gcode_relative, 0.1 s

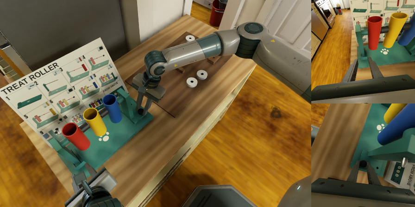R 687 -18 919, 7 28 -96, 98 17 12, 27. L 627 313 988, 74 -1 -67, -1 -100 0, 40. Base. Camera 358 244 1623, 37 -40 -84, -73 -68 0

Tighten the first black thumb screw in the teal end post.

T1 G91 G1 X-0.2 Y0.0 Z-0.5 A0.6 B3.4 C-10.3 S24.6
